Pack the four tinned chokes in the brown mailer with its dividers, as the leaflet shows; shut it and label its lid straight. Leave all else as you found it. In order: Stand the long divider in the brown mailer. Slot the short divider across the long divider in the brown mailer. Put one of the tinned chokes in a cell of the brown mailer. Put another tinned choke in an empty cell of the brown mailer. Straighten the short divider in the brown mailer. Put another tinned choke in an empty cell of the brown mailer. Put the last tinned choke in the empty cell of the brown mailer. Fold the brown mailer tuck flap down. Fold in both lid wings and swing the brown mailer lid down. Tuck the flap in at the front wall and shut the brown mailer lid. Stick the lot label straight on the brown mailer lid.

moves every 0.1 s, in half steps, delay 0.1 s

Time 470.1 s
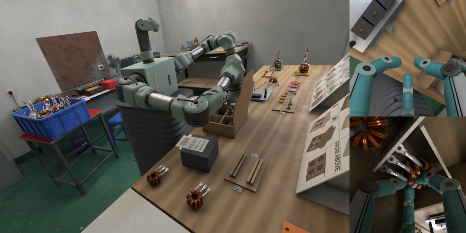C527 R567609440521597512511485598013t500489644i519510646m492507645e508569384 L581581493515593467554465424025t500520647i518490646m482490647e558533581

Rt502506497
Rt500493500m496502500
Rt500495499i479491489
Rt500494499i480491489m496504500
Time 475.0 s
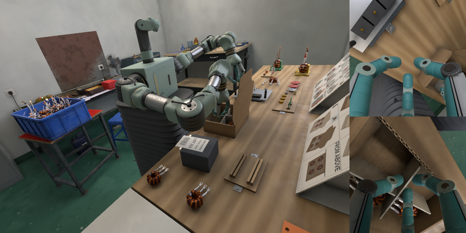C527 R540606438498599512534489594018t500483647i515509647m485509647e502568376 L581581494515593467554465424025t500520647i518490646m482490647e558533581

R498498499t500504500i496497500m504497500
Rt500505500i495497500m505497500
Rt500505500i495497499
Rt500505500i494497499m506497499
Rt500505500m505497500
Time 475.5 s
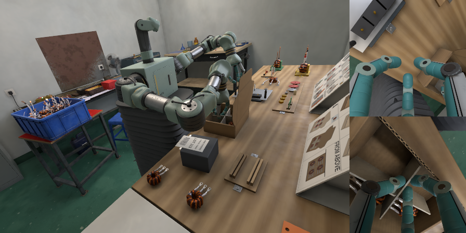C527 R541606438498599512534489594007t500488647i510506647m490506647e502568376 L581581494515593467554465424025t500520647i518490646m482490647e558533581

Rt500499500i495497500m505497500
Rt500499499i495496499m500500499
Rt500504498i498497498m503498498
Rt500509497i494496495m507496495
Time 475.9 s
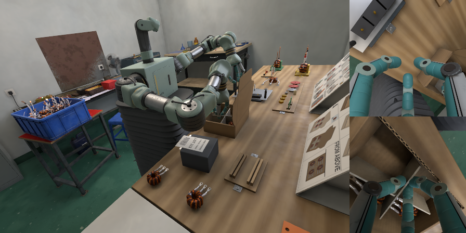C527 R541606438498599512534489594004t500488647i507505647m492504647e502568376 L581581494515593467554465424025t500520647i518490646m482490647e558533581

Rt500512495i491494493m511493493
Ri489492493m512493493
hold
hold
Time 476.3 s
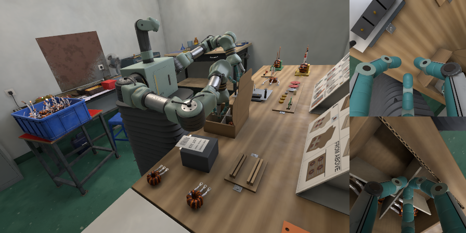C527 R541606438498599512534489594001t500490647i506505646m494504646e502568376 L581581494515593467554465424025t500520647i518490646m482490647e558533581

R501498502500508500500i491493493
R507498504500518500500
R510498507500526500500
R512498508500530500500
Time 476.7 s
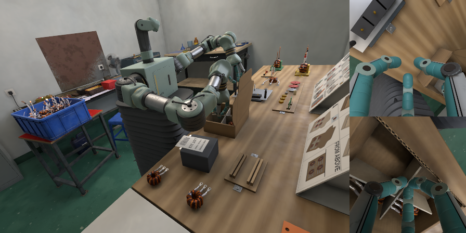C527 R542606438499599513540489591001t500490647i506505646m494504646e503568377 L581581494515593467554465424025t500520647i518490646m482490647e558533581

R510498507500530500500
R510498507500528500500
R507498506500520500500
hold
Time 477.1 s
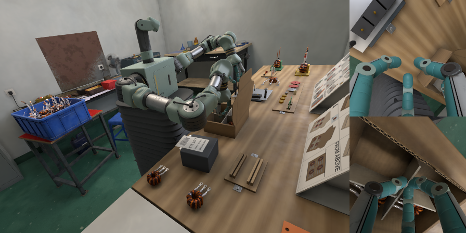C527 R544606439500599512553489584001t500490647i507505646m494504646e504570379 L581581494515593467554465424025t500520647i518490646m482490647e558533581

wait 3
Rt500505498i495496497m505496497
Rt500499500i499500500m501500500
Rt500498500i501501500m499501500
Rt500497500i502501500m498501500
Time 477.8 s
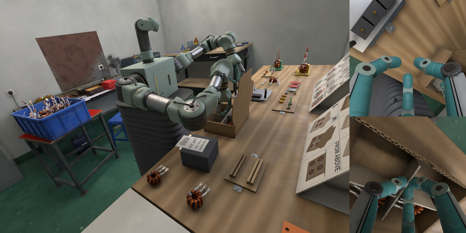C527 R544606440501599512555489583003t500489647i507506647m494505647e504570379 L581581494515593467554465424025t500520647i518490646m482490647e558533581

Rt500497499i503502499m497502499
Rt500493500i507503500m492504500
Rt500493500i508503500m491504500
Rm492503501
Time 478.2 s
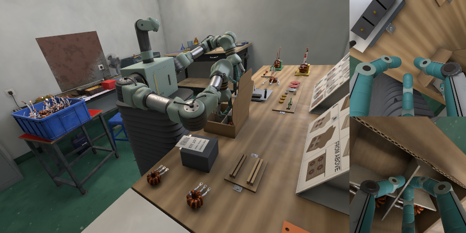C527 R544606440501599512555489583017t500482647i513508646m487508646e504570379 L581581494515593467554465424025t500520647i518490646m482490647e558533581

hold
hold
R496486499
R496464499
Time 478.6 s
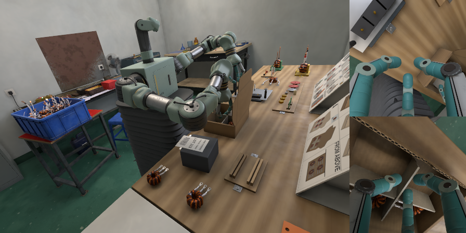C527 R544606440501599512555489583023t500480647i516510646m483510647e504570379 L581581494515593467554465424025t500520647i518490646m482490647e558533581

R496444499
R497432497
R482436482502496501500
R463450456504494501500
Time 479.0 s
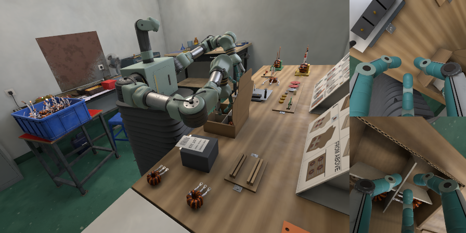C527 R544598439501599512555489583023t500480647i517510646m483510647e505563378 L581581494515593467554465424025t500520647i518490646m482490647e558533581

R438466427506490502500
R420478405507490504500
R411484394507490504500
R406488388505490504500
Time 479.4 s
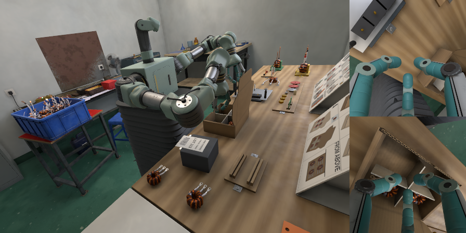C527 R533593427499599516550487585023t500480647i517510646m483510647e494562366 L581581493515593467554465424025t500520647i518490646m482490647e558533581

R405490386505490504500e382502413
R405490386505490504500e376498419
R405490386505488506500e372496426
R405488384505488506500
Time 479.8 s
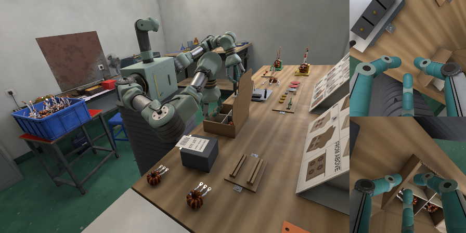C527 R521592411497598518547485587023t500480647i517510646m483510647e475562353 L581581494515593467554465424025t500520647i518490646m482490647e558533581

R408488383506486508500
R410486381506482508500
R413490380507480511500
R415494379507478511500
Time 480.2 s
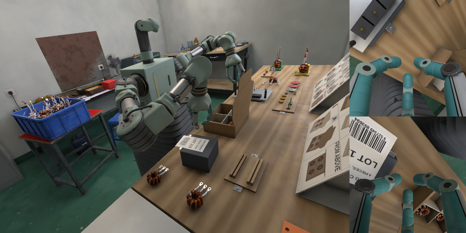C527 R507590393492597521540484590023t500480647i517510646m483510647e454558345 L581581494515593467554465424025t500520647i518490646m482490647e558533581

R418500377505478512500
R417506379505480512500
R417510379503482509500
R417514381503484509500
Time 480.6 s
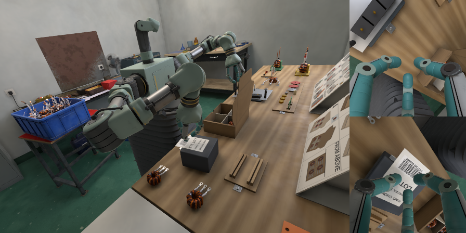C527 R493591372482596523530483594023t500480647i517510646m483510647e437552342 L581581493515593467554465424025t500520647i518490646m482490647e558533581

R415516381502486507500
R416518383502488507500
R420516391500490506500
R429514404500490506500
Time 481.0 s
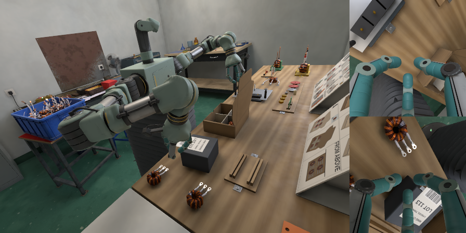C527 R480594353477595524524482595023t500480647i517510646m483510647e424549343 L581581493515593467554465424025t500520647i518490646m482490647e558533581

R445510427
R465506456
hold
hold
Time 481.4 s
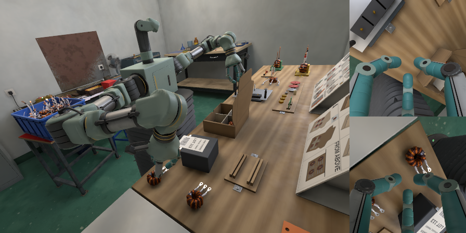C527 R473595344475594523522482596023t500480647i517510646m483510647e419548343 L581581493515593467554465424025t500520647i518490646m482490647e558533581

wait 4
R499496502
R501496502
hold
hold
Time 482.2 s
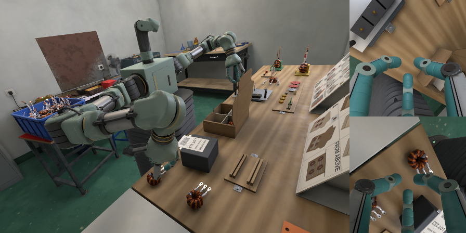C527 R473595344475594523522483596023t500480647i517510646m483510647e419548343 L581581493515593467554465424025t500520647i518490646m482490647e558533581

R499498502
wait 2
R488526513500498500500
R477556522499496502500
R466578530499494502500
